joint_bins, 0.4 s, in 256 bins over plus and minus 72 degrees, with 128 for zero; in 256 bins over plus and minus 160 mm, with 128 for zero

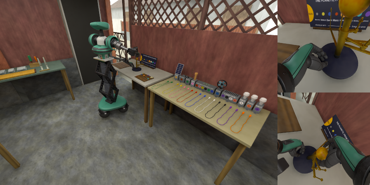R joints 36 65 -47 108 59 -53 16, 481 -256 1012, -1 -1 -100, 92 38 -2, 34, tips 13 12 125, 15 79 125, 7 44 67, -9 40 59, -22 40 54. L joints 28 -8 -66 58 -18 -46 106, 453 -198 841, 13 -52 -85, -97 -26 0, 6, tips 15 -36 124, 24 -57 125, 6 -57 125, -10 -41 66, -22 -39 60. Torso joints 412. Base. Camera -1256 -1616 1659, 68 51 -53, 60 -80 -1

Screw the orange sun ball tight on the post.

138 116 129 99 181 106 27 79 129 133 128 128 124 128 128 128 132 127 129 132 129 128 132 128 128 128 128 128 128 128 39 128 128 128 128 128 128 128 128 128 128 128 128 128 128 128 128 128 128 128
